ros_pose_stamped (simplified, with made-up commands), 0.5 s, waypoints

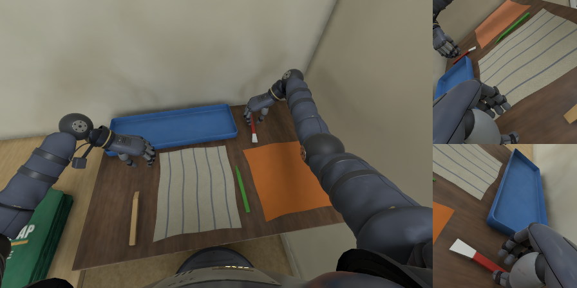R 651 -215 42, 0 1 -100, 6 100 1, 18, tips 15 30 125, 21 65 125, 4 60 125, -12 61 122, -28 64 110. L 463 232 60, 0 0 -100, -8 100 0, 36, tips 15 -22 124, 21 -72 126, 4 -73 126, -12 -73 122, -28 -75 109. Base. Head -5 53. Camera 124 -6 605, 60 -5 -80, -8 -100 0
right_pose: {position: {x: 0.6511, y: -0.2148, z: 0.0421}, orientation: {x: 0.030, y: 1.000, z: 0.003, w: 0.001}}
right_gripper: {position: 0.0178}
right_thumb: {thumb_x: 0.0152, thumb_y: 0.0300, thumb_z: 0.1248}
right_index: {index_x: 0.0209, index_y: 0.0652, index_z: 0.1254}
right_middle: {middle_x: 0.0042, middle_y: 0.0604, middle_z: 0.1249}
right_ring: {ring_x: -0.0125, ring_y: 0.0612, ring_z: 0.1219}
right_little: {little_x: -0.0277, little_y: 0.0645, little_z: 0.1097}
left_pose: {position: {x: 0.4631, y: 0.2324, z: 0.0603}, orientation: {x: 0.039, y: -0.999, z: 0.001, w: 0.002}}
left_gripper: {position: 0.0357}
left_thumb: {thumb_x: 0.0149, thumb_y: -0.0215, thumb_z: 0.1242}
left_index: {index_x: 0.0210, index_y: -0.0719, index_z: 0.1258}
left_middle: {middle_x: 0.0041, middle_y: -0.0725, middle_z: 0.1258}
left_ring: {ring_x: -0.0124, ring_y: -0.0730, ring_z: 0.1217}
left_little: {little_x: -0.0277, little_y: -0.0751, little_z: 0.1093}
base: {forward: 0.0000, left: 0.0000, turn_left: 0.000}
head: {pan: -0.081, tilt: 0.930}

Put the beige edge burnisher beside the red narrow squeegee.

right_pose: {position: {x: 0.6533, y: -0.2159, z: 0.0386}, orientation: {x: 0.038, y: 0.999, z: 0.003, w: 0.001}}
right_gripper: {position: 0.0358}
right_thumb: {thumb_x: 0.0153, thumb_y: 0.0215, thumb_z: 0.1247}
right_index: {index_x: 0.0209, index_y: 0.0723, index_z: 0.1255}
right_middle: {middle_x: 0.0042, middle_y: 0.0724, middle_z: 0.1259}
right_ring: {ring_x: -0.0125, ring_y: 0.0730, ring_z: 0.1219}
right_little: {little_x: -0.0279, little_y: 0.0750, little_z: 0.1097}
left_gripper: {position: 0.0358}
left_thumb: {thumb_x: 0.0148, thumb_y: -0.0216, thumb_z: 0.1244}
left_index: {index_x: 0.0210, index_y: -0.0723, index_z: 0.1256}
left_middle: {middle_x: 0.0041, middle_y: -0.0728, middle_z: 0.1254}
left_ring: {ring_x: -0.0125, ring_y: -0.0732, ring_z: 0.1217}
left_little: {little_x: -0.0276, little_y: -0.0752, little_z: 0.1093}
base: {forward: 0.0003, left: 0.0000, turn_left: 0.001}
